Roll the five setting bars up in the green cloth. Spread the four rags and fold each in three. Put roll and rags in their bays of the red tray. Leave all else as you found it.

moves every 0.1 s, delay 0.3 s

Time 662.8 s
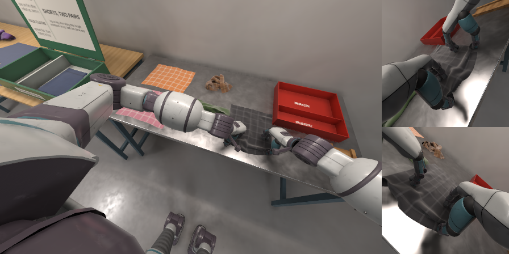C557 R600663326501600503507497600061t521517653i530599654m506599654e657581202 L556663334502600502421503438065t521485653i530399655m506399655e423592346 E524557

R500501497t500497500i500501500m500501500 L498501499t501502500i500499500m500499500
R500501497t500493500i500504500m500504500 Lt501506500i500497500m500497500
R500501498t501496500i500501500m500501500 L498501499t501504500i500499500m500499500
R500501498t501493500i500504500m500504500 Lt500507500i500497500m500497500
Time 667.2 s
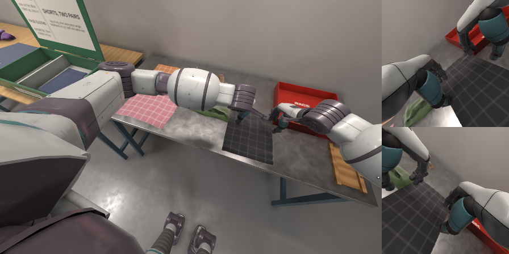C557 R603640343500600502513498599052t521522654i530594655m506594654e657576215 L564640355501600502447502415052t522478653i530406655m506406655e435583352 E524557

R504516510500501500500 L504516512500498500500
R505519513500502500500 L505518516500497500500
R506521514 L505521518500497500500
R505521515500502500500 L504521518500497500500e506506498
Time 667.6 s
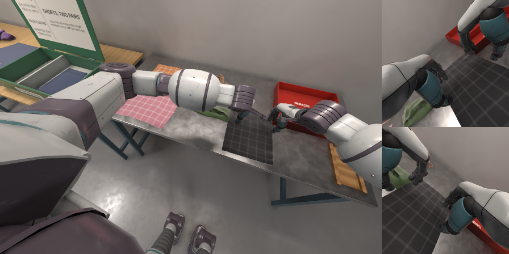C557 R604643345500600502514498599051t521522654i530593655m506594654e657577217 L565643357501600502448502415050t522477653i530407655m506407655e435584352 E524557

R505522514 L504522517500497500500e506506498
R504521512500502500500 L504520515501497500500e506507498
R504519509 L503519511e505508497
R503516506 L502516507500498499500e503507497
